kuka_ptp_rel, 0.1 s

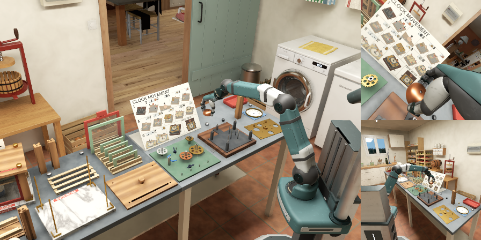R joints 52 26 78 39 0, 473 -503 186, 1 0 -100, 61 -79 0, 51, tips 15 12 124, 21 78 125, 4 78 125. Torso joints 471. Base. Camera 702 1197 1186, -4 -85 -53, -100 2 3

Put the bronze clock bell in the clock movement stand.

PTP_REL {A1 1.41, A2 0.44, A3 1.97, A4 -2.46, A5 0.05}
GRIP(36.2)
